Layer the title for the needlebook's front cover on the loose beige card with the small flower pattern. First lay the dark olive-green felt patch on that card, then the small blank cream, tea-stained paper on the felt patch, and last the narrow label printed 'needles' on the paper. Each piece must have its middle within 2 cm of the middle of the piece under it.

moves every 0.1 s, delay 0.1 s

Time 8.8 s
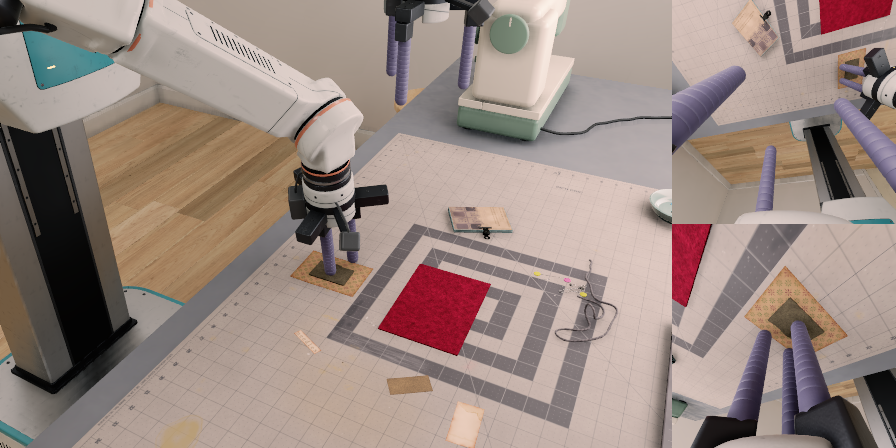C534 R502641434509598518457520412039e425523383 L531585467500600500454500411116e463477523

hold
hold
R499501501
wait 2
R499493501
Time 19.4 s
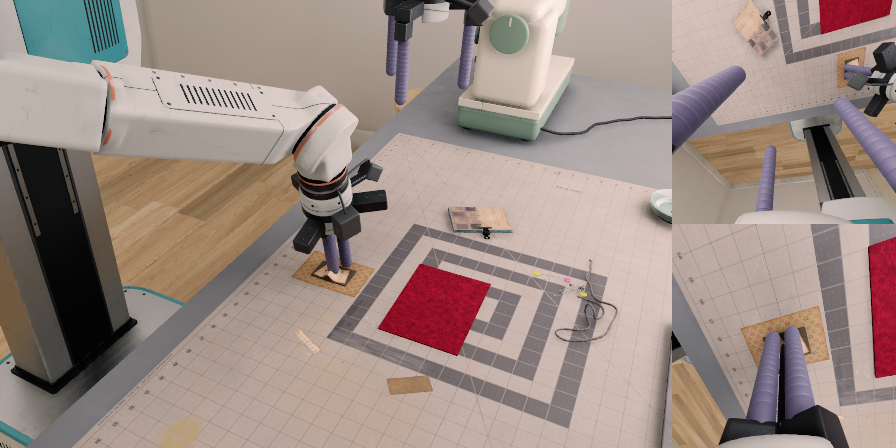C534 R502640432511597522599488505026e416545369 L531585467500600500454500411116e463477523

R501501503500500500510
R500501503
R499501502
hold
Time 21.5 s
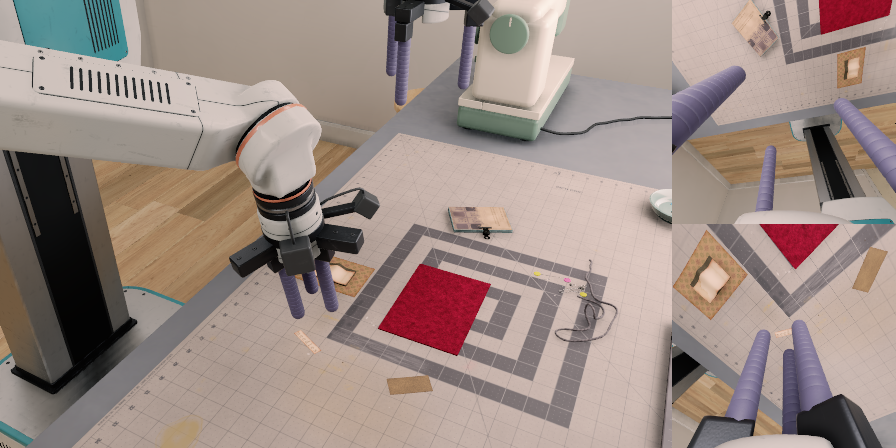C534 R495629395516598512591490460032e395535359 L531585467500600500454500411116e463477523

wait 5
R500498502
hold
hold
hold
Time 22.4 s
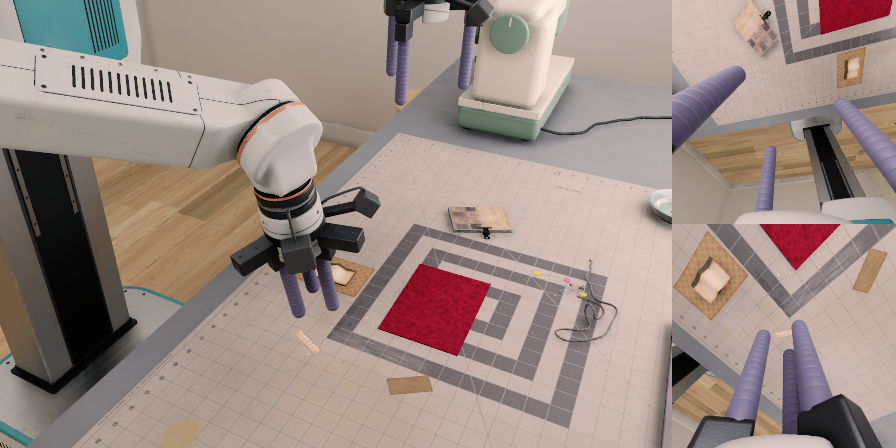C534 R495628396516598512591490461032e396535359 L531585467500600500454500411116e463477523

R499509501
R499519501e505512500
R499524501e506515500
R500522501e507513501
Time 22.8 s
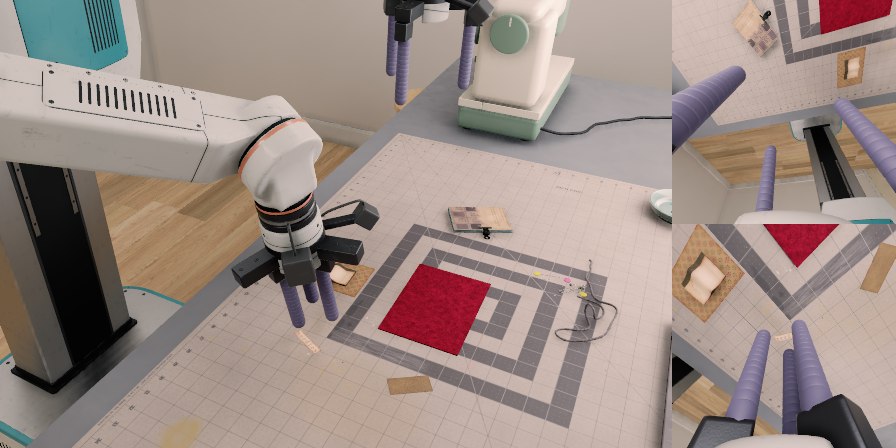C534 R495635396516598513591491461032e397539359 L531585467500600500454500411116e463477523

R499517501e505509501
R499512501e504507501
R500506501e504506501
R500502501
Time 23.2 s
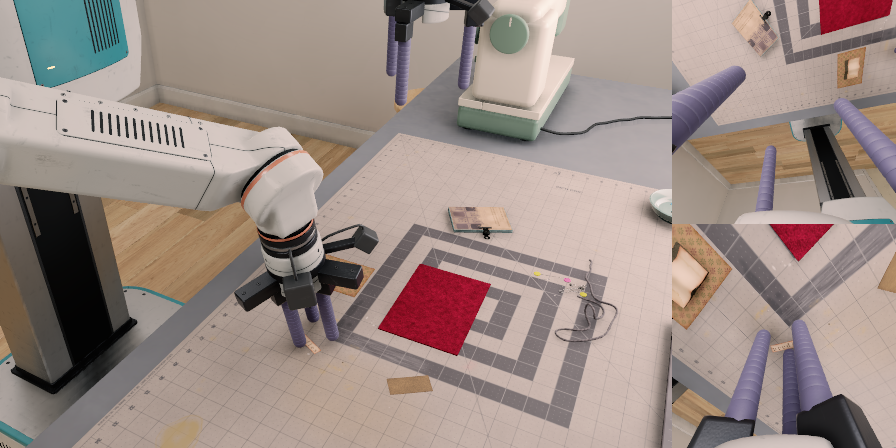C534 R495641396516598512591490461032e398542359 L531585467500600500454500411116e463477523

hold
R499502500500501500490
R498503500500501500490
R497503500500500500490
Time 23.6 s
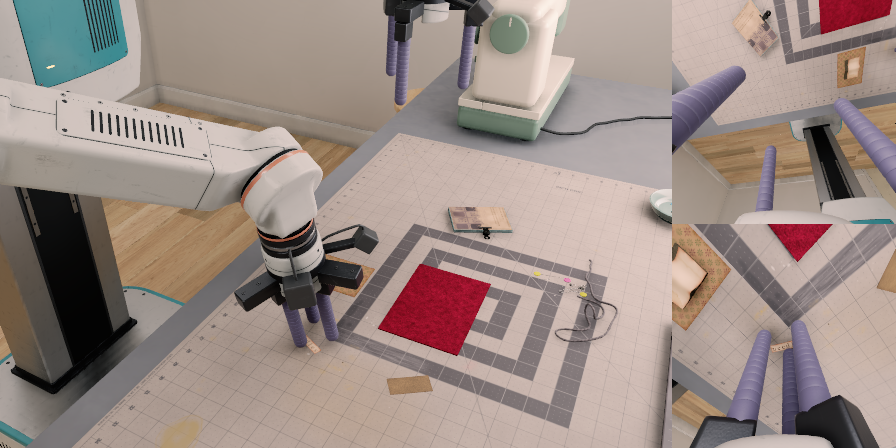C534 R495641396516598512591490460022e398542359 L531585467500600500454500411116e463477523

R496503500500500500492
R496503499500500500490
hold
R498502500500500501497
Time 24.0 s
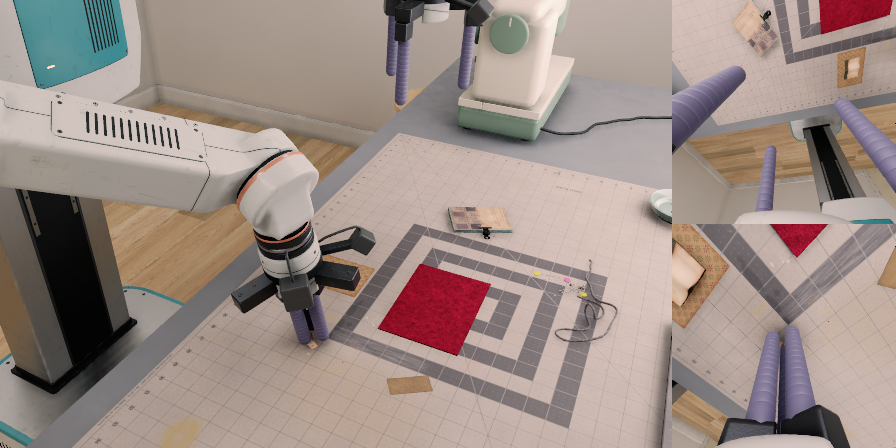C534 R494641395516598512591490460009e397542358 L531585467500600500454500411116e463477523

hold
hold
R498502500
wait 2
R498495500
R498487501500499500500
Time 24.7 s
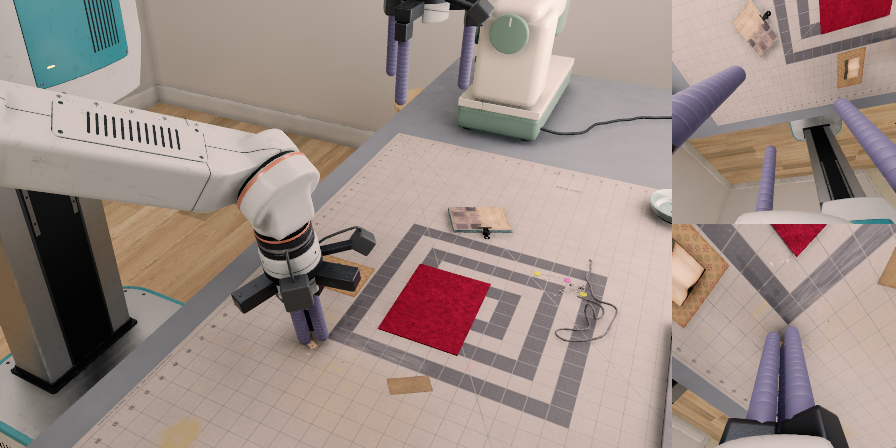C534 R494641395516598512591490460009e397541358 L531585467500600500454500411116e463477523

R500478506500496500500
R502474514499492500500
R505475527499488500500e513494507
R507478538500486500500e519496510
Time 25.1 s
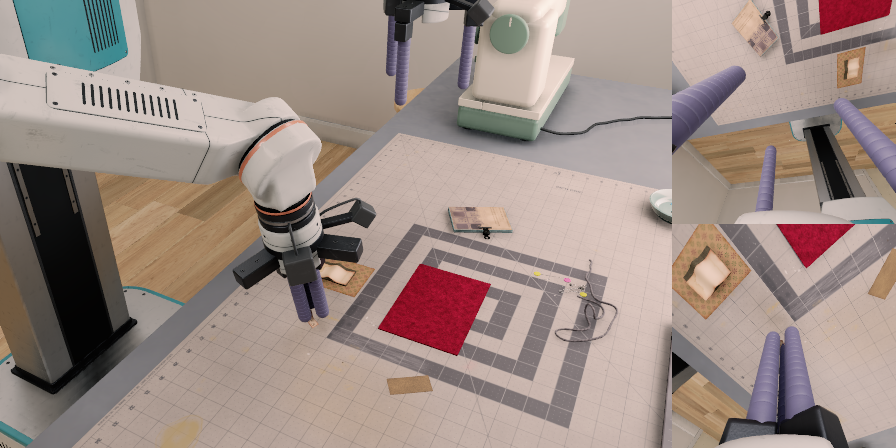C534 R495630403514598514596490473009e398537360 L531585467500600500454500411116e463477523

R508485544500486501500e524496513
R509490545500486500500e527498515
R509496544500486500500e526501515
R507501540500487500500e525505515
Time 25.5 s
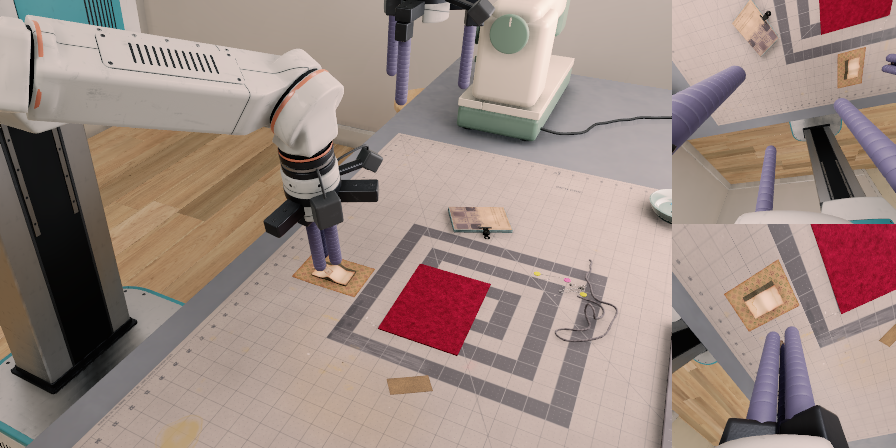C534 R499627422510598516599490494009e409535366 L531585467500600500454500411116e463477523

R505504532501489500500
R504505522501492500500
R502503511500496499500
hold
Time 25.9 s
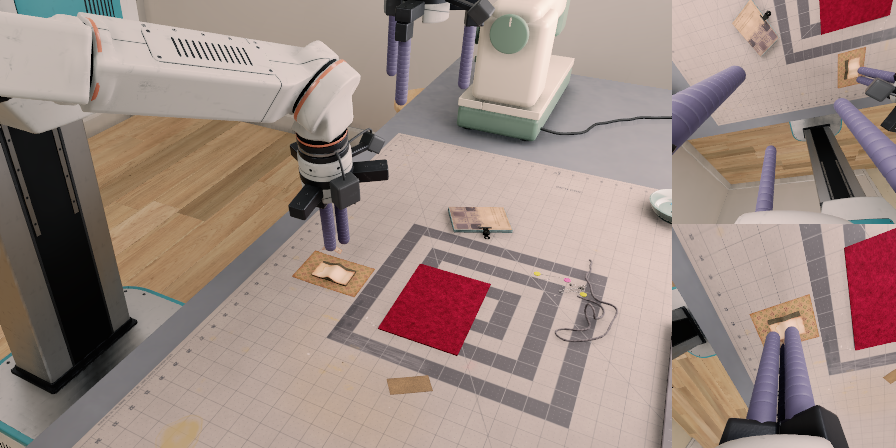C534 R501629430509598517599490504009e415537370 L531585467500600500454500411116e462477523

hold
hold
hold
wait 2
R499499500
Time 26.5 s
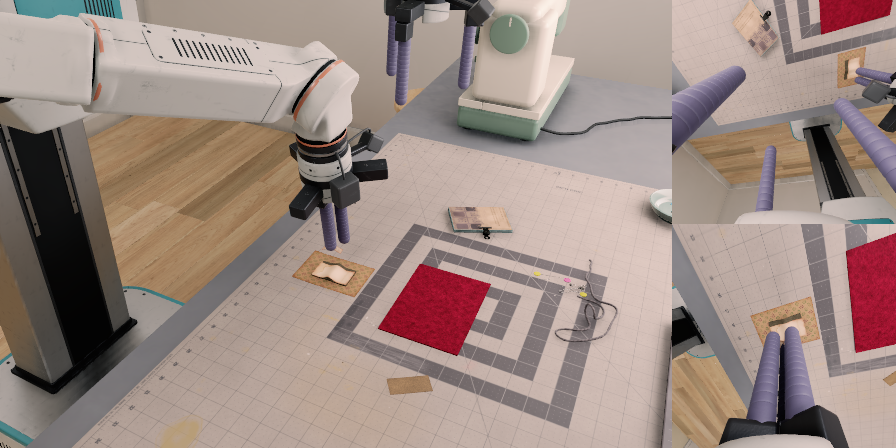C534 R501629430509598517599490504009e415537370 L531585467500600500454500411116e463477523

R499499499
hold
hold
hold
R499508500500499500500
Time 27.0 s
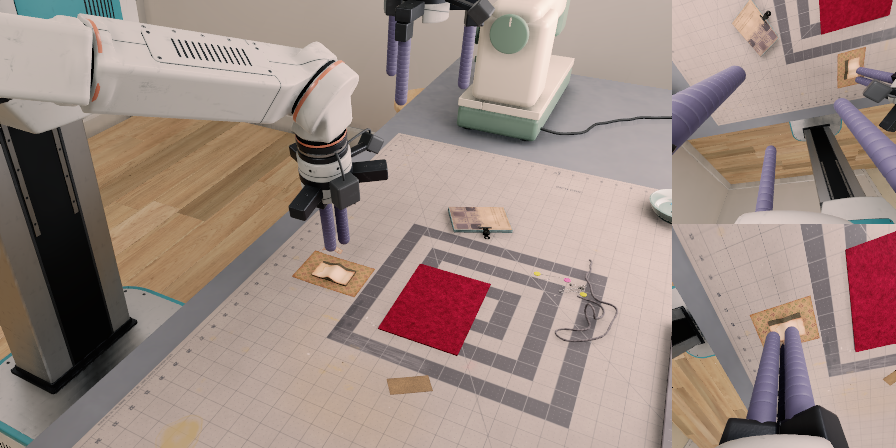C534 R501629430509598517599490504009e415537369 L531585467500600500454500411116e463477523

R499518499
R499522499
R499520499500499500500e502516499
R499516500
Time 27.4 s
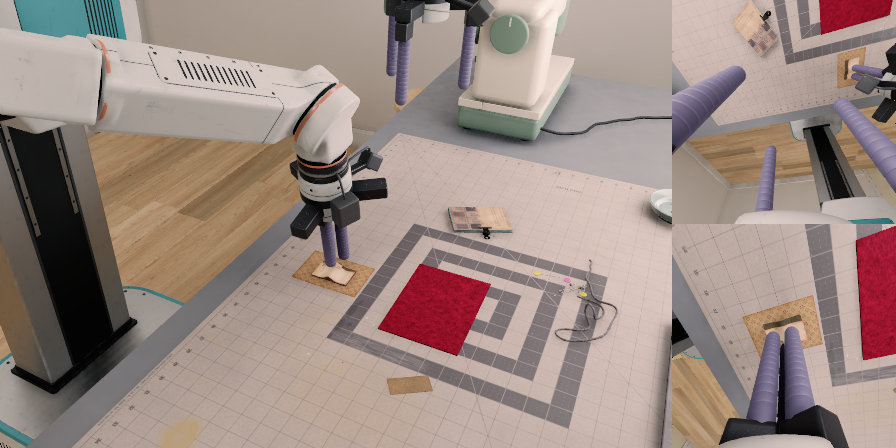C534 R501639429508598518599490506009e416542369 L531585467500600500454500411116e463477523

R499511500
R499506500
R500503501500500500509
hold
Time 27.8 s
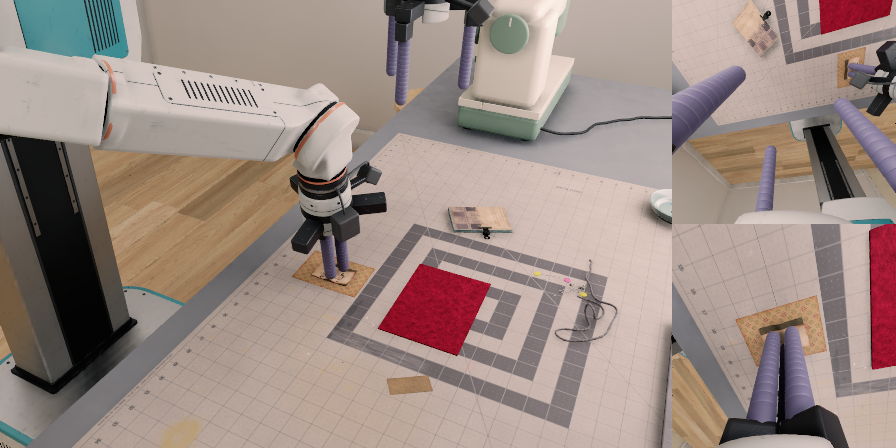C534 R501641429509598518599490506009e416544370 L531585467500600500454500411116e463477523

R500501503500500500518
R501501504
R501501504500500500527
hold
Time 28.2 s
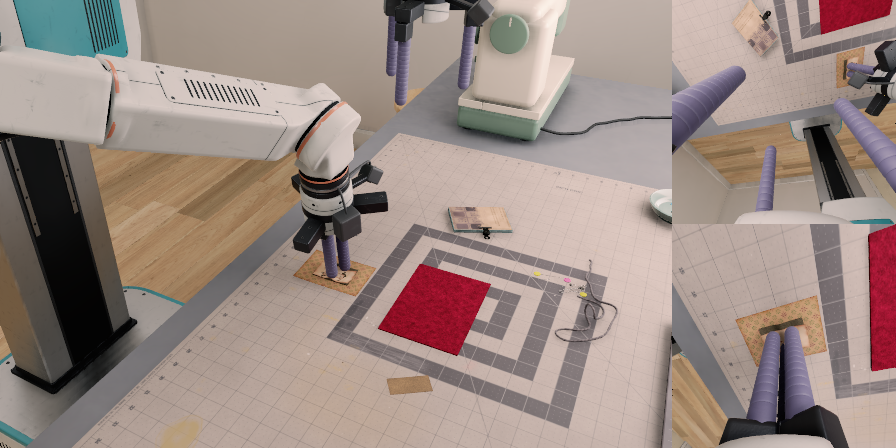C534 R501641430509598518599490506017e417544370 L531585467500600500454500411116e463477523

R499501502
R499502501
hold
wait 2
R499495501
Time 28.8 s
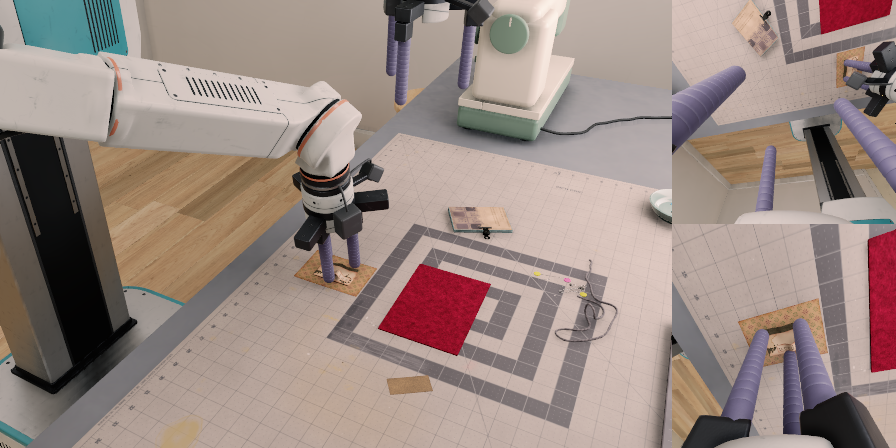C534 R502641430509598518599490505036e417544370 L531585467500600500454500411116e463477523

R499489500
R502487499
R503488498500500500479
R501493497
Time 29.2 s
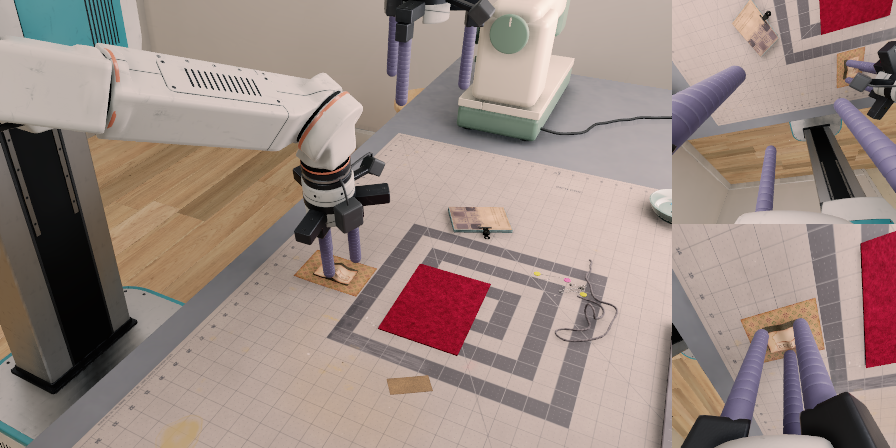C534 R502636430509598518599490506036e417541370 L531585467500600500454500411116e463477523

R498499496
R498505497
R499509500e502511500
R499510501
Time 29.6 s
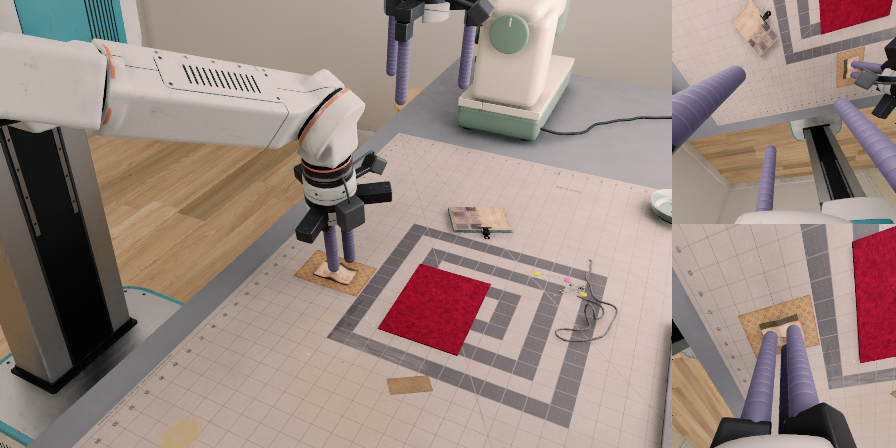C534 R502637428508598518599490506015e417543370 L531585467500600500454500411116e463477523

R499510500
R500506500
R499503501500500500506
R499502502
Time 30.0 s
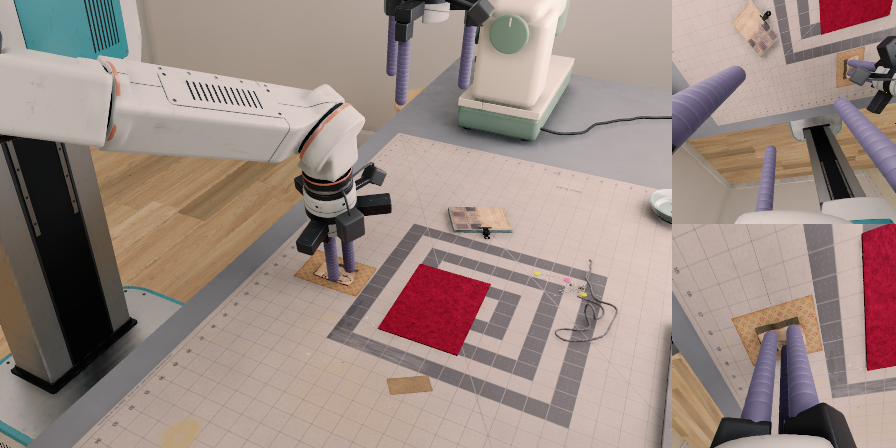C534 R502641428509598518599490505015e417544370 L531585467500600500454500411116e463477523

R500502502500500500513
R500502503
R500502502500500500506
R500502502
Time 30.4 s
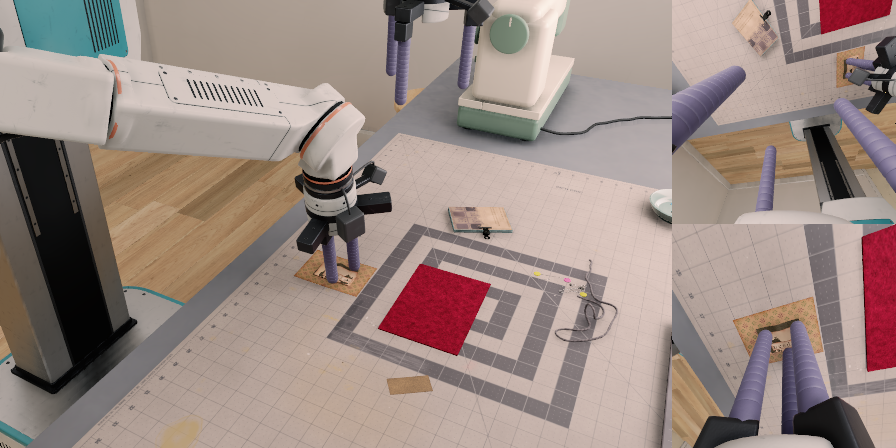C534 R502641429509598518599490505032e418544370 L531585467500600500454500411116e463477523

hold
hold
R499495501
R499486501500500500528
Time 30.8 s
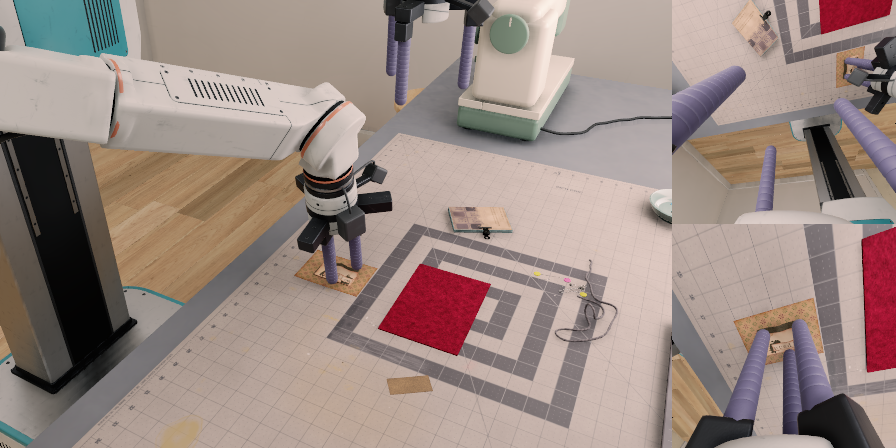C534 R502640429508598518599490506033e418544371 L531585467500600500454500411116e463477523

R499477500
R496470500500500500539e495488498
R491463500e490486495
R487459498500500500539
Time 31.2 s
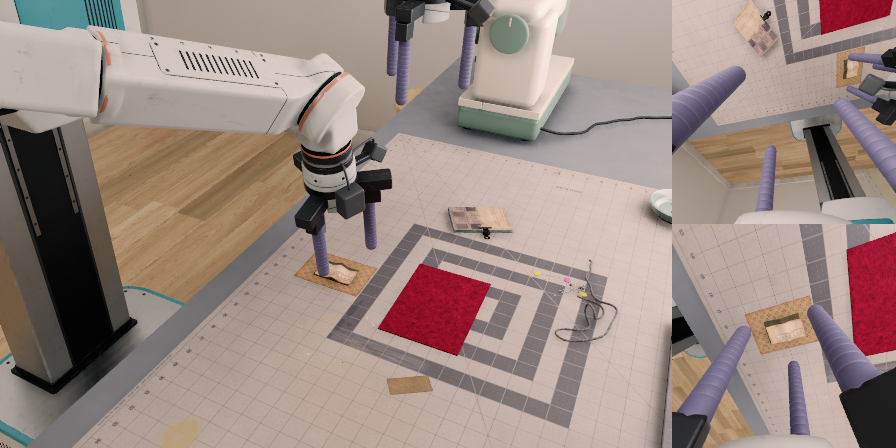C534 R501628429509598518599490505089e414537369 L531585467500600500454500411116e463477523

R482459496
R477463495
R477476495
R481490496e486499492
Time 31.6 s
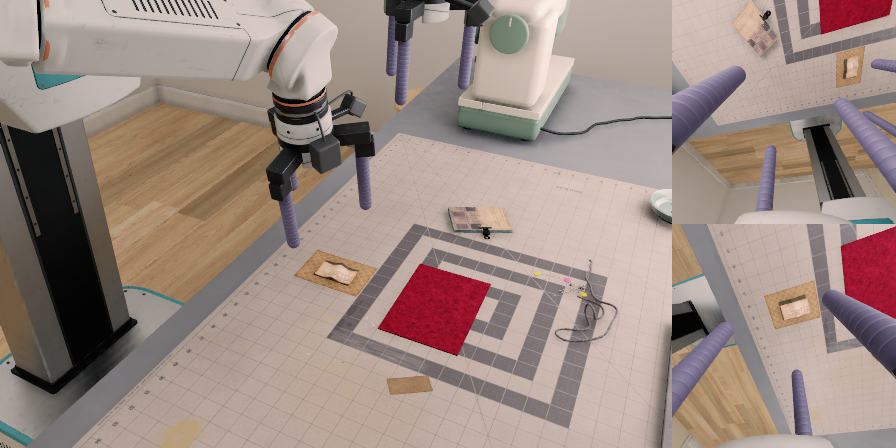C534 R492613427509598518599490505116e405528365 L531585467500600500454500411116e463477523

R489498498
hold
hold
hold
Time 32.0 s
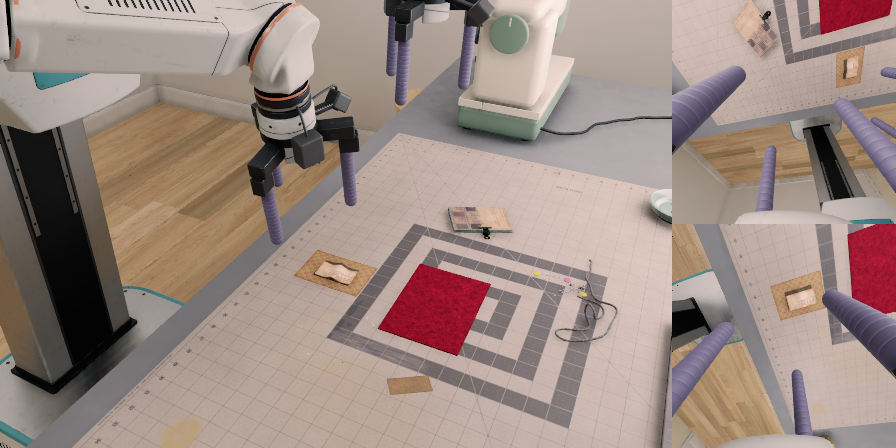C534 R490613426509598518599490505116e403529364 L531585467500600500454500411116e463477523

hold
hold
hold
hold
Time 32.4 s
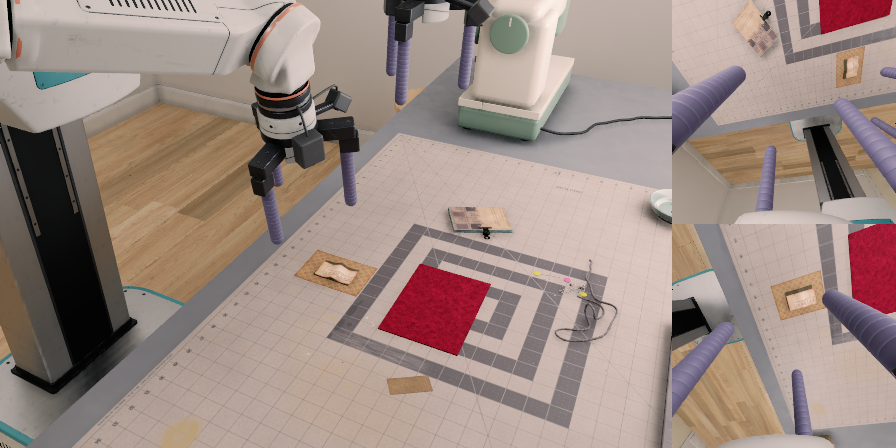C534 R490613426509598518599490505116e403529364 L531585467500600500454500411116e463477523

hold
L499499501
hold
hold
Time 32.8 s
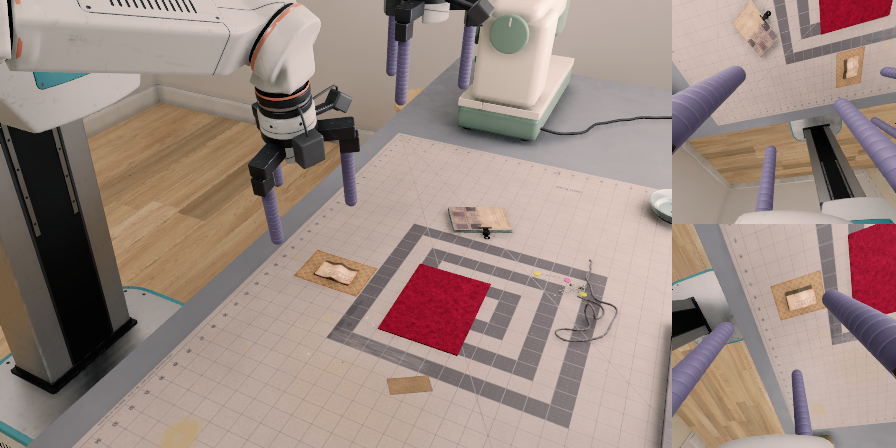C534 R490613426509598518599490505116e403529364 L531585467500600500454500411116e463477523

done
